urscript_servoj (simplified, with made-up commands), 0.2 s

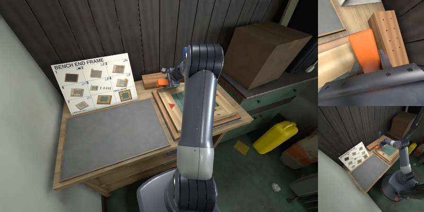R joints 24 49 72 43 42 -138, 663 -158 96, 54 26 -80, 84 -14 52, 42. Torso joints 507. Base. Head -20 49. Camera 14 129 679, 62 -23 -75, -35 -94 0
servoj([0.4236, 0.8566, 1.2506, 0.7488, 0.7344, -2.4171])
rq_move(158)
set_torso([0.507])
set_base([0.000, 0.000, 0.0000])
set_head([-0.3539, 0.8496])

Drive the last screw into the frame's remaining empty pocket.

servoj([0.4388, 0.8638, 1.2423, 0.7610, 0.7393, -2.4396])
rq_move(181)
set_base([0.000, 0.000, 0.0003])
set_head([-0.3521, 0.8475])
